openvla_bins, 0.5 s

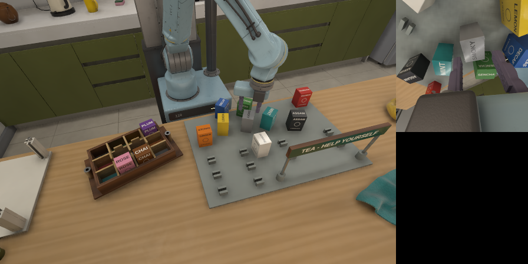R 193 -78 676, 5 69 73, -95 -19 23, 45. Base. Camera 555, -6 -69 -72

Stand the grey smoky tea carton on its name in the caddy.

129 130 130 128 128 128 159 128 128 128
